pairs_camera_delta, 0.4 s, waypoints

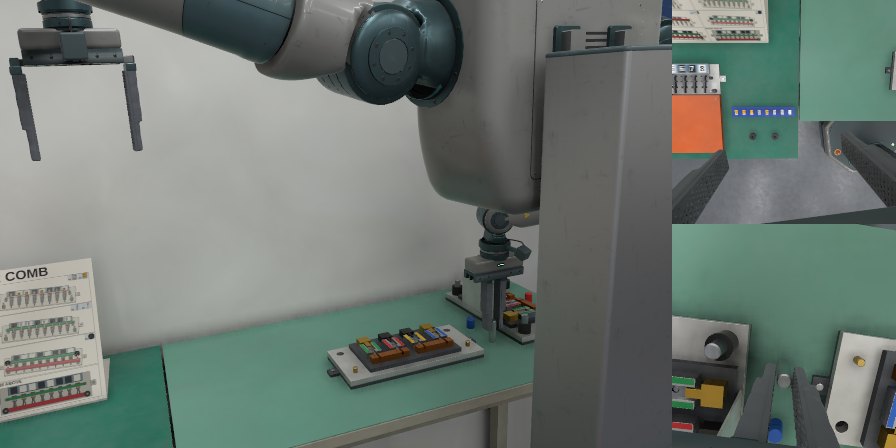R 366 232 1288, 5 97 25, -94 13 -33, 19. L -369 -114 819, 5 97 25, 88 -16 45, 128. Base. Camera 608, -5 -97 -25

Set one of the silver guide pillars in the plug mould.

R: position x=-2 y=-10 z=-3 grip=-19 | L: position x=+0 y=+0 z=+0 | base forward=+0 left=+0 turn_left=+0.0
